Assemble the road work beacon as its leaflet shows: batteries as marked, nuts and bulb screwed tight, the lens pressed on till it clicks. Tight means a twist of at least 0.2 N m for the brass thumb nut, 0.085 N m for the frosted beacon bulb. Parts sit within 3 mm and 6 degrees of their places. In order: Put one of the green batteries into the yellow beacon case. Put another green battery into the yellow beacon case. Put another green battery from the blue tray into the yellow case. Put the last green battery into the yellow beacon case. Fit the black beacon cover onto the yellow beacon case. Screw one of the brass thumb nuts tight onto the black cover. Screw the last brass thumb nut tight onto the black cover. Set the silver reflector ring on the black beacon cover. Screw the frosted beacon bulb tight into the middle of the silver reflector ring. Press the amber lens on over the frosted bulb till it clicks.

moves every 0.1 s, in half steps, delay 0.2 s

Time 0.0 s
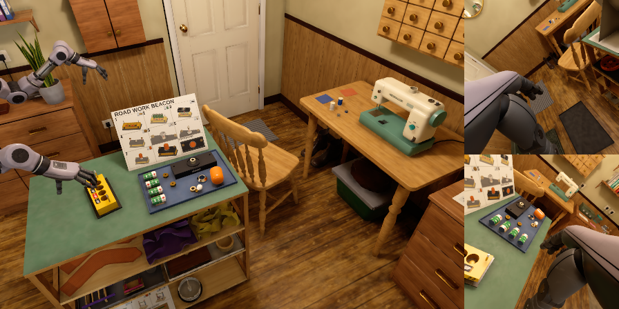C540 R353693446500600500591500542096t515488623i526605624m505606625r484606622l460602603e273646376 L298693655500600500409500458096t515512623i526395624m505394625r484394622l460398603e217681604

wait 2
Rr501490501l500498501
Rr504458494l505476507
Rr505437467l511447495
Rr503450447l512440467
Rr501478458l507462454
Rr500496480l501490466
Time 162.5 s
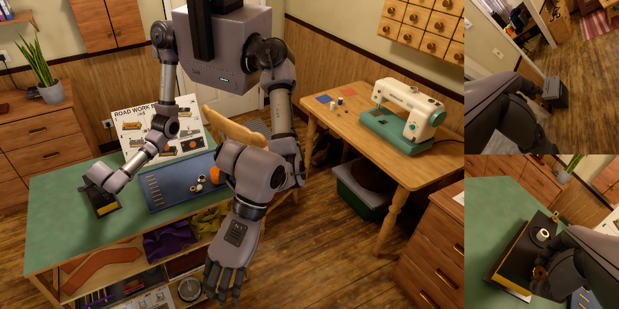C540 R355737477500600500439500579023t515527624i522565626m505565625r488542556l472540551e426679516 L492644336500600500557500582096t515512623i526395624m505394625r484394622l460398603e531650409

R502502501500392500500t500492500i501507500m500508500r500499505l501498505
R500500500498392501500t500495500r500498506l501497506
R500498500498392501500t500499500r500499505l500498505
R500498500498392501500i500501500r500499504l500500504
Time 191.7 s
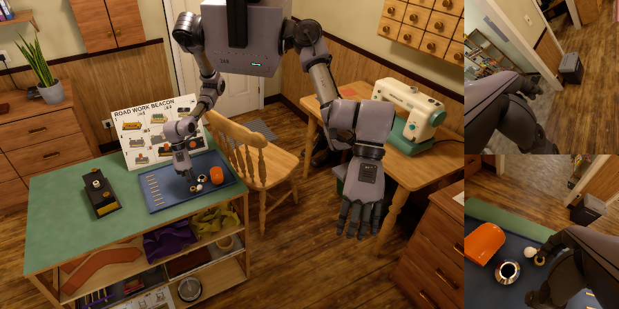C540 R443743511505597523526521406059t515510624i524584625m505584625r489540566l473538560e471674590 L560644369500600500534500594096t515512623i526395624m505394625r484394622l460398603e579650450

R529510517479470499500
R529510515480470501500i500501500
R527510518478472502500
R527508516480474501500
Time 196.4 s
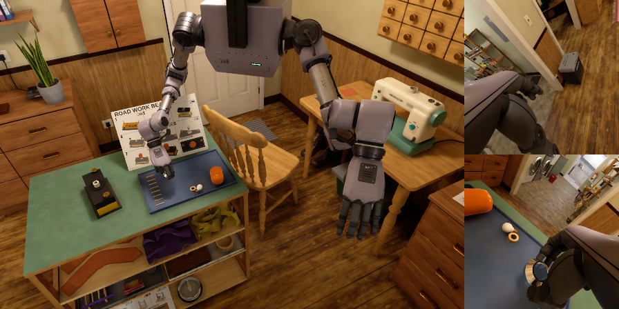C540 R411739508500600501548501412041t515518624i523575625m505573625r488542556l472539552e417661599 L560644369500600500534500594096t515512623i526395624m505394625r484394622l460398603e579650450

R394480480501508502500
R395480480501508502500
R391480479499508502500
R393480478500508500500
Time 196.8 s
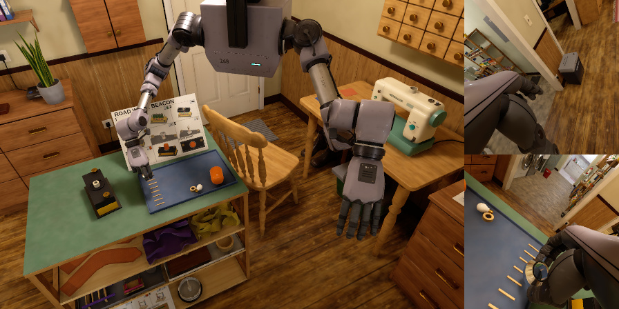C540 R388735503499600501543501410041t515518624i523575625m505573625r488542556l472539552e400653592 L560644369500600500534500594096t515512623i526395624m505394625r484394622l460398603e579650450

R394480480500508500500
R391478479501508502500
R392480481501508502500
R397482479501508502500
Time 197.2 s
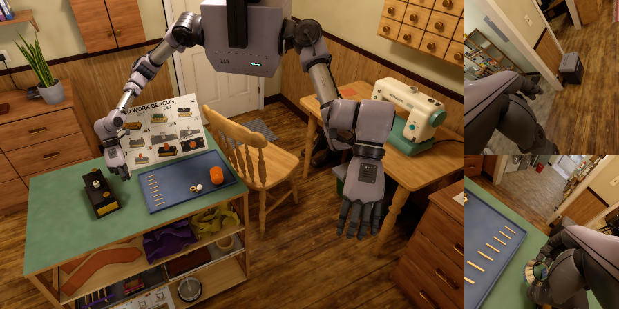C540 R366731499499600501538501408041t515518624i523575625m505573625r488542556l472539552e392650582 L560644369500600500534500594096t515512623i526395624m505394625r484394622l460398603e579650450

R406488481501506502500
R419498484501506502500t500511498r500501499l500501499
R444514490
R465524495
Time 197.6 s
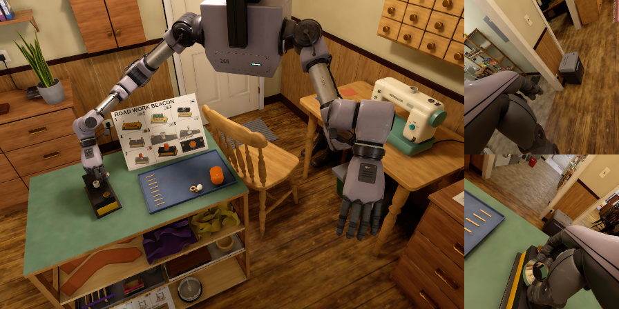C540 R345727495499600501534501406041t515518624i523575625m505573625r488542556l472540552e389652568 L560644369500600500534500594096t515512623i526395624m505394625r484394622l460398603e579650450

R482520496501502502500
hold
hold
hold
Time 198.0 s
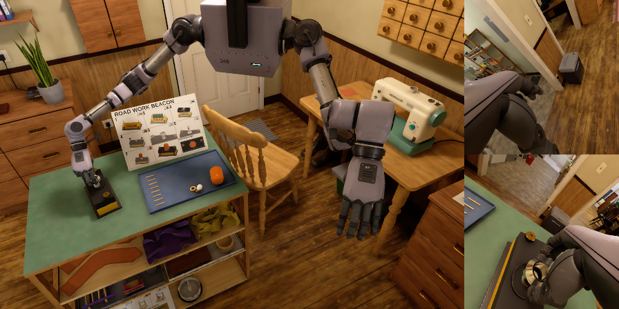C540 R338731494499600501532501405041t515518624i523575625m505573625r488543555l472540551e389653560 L560644369500600500534500594096t515512623i526395624m505394625r484394622l460398603e579650450

R502504501498500501500
R502510501
R502512501498500499500
R500510500
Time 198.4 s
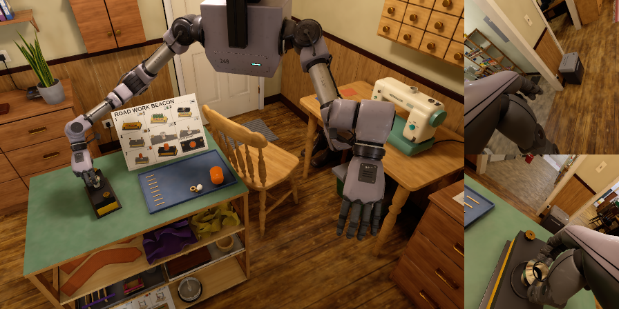C540 R338731494498600500532501405041t515518624i523575625m505573625r488543555l472540551e389654561 L560644369500600500534500594096t515512623i526395624m505394625r484394622l460398603e579650450

hold
hold
hold
R500504500
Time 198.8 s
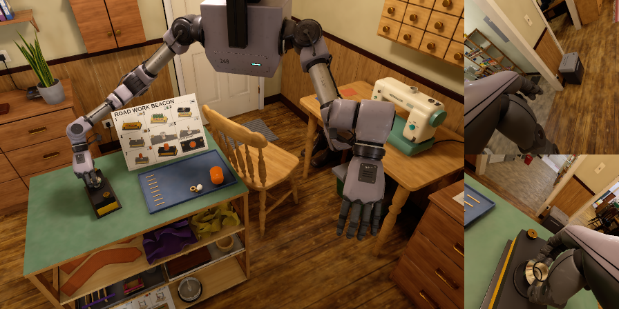C540 R339733494499600499532500405041t515518624i523575625m505573625r488543555l472540551e389654559 L560644369500600500534500594096t515512623i526395624m505394625r484394622l460398603e579650450

R500506500501500502500
R500510500
R500514500
R500518500
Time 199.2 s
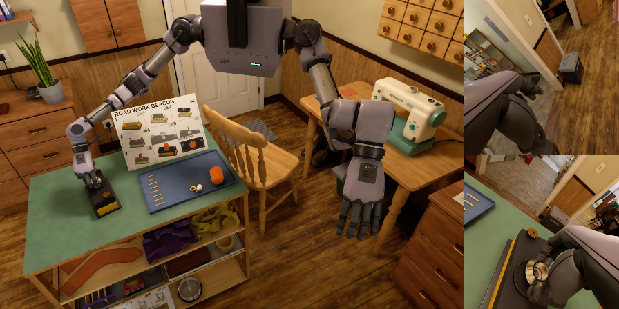C540 R338734494498600500532500405041t515518624i523575625m505573625r488543555l472540551e390655559 L560644369500600500534500594096t515512623i526395624m505394625r484394622l460398603e579650450

R502518499
R500512500
hold
hold
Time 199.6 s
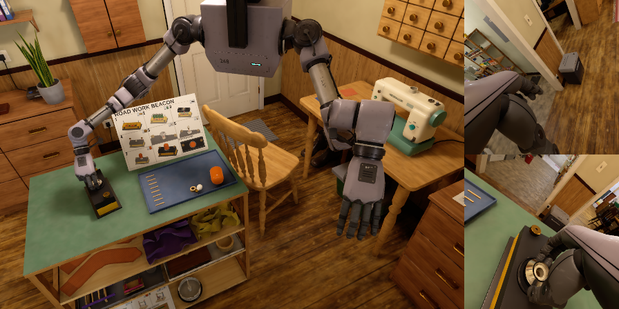C540 R338737494498600499532500405040t514518624i523574625m505573625r488543555l472540551e391656556 L560644369500600500534500594096t515512623i526395624m505394625r484394622l460398603e579650450

hold
Rt501506499i500497500m500497499
R502502499500502500500t500501500i500501500m500500501
Rt500499500m500501500
R502502499500500500500
Rt500499500i500502500m500502500
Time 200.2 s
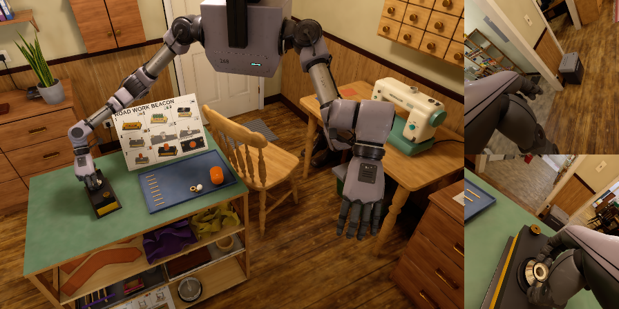C540 R338737494498600499531500405042t514516624i523574625m505573625r488543555l472540551e391656556 L560644369500600500534500594096t515512623i526395624m505394625r484394622l460398603e579650450

R502498499i500503500m500502500
R504480501t500495500i501507500m500507500r500500501
R509460502499498502500t500499500i500505501m500505500r500499503l500499502
R522456505497496505500t500497500i500505501m500506500r500498505l500499504
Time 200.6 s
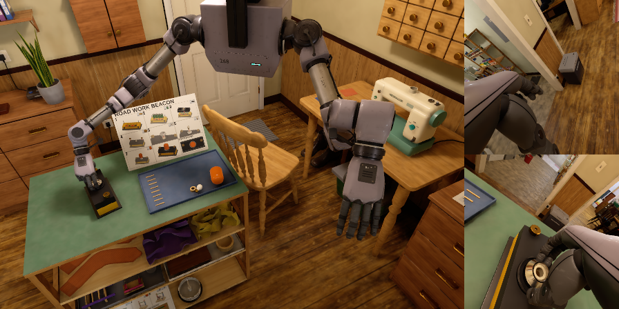C540 R339736494498600499531500405047t514514624i523577625m505576625r488543556l472540551e390655558 L560644369500600500534500594096t515512623i526395624m505394625r484394622l460398603e579650450

R543470505493494506500t501499500i500501500m500502500r500499505l501498505
R570490506490490509500i500501500m500502500r500499506l500498505
R587502510488488511500t500501500i500499500m500499500r500499505l500499504
R600510511485486512500t500501500m500499500r500499504l500500503
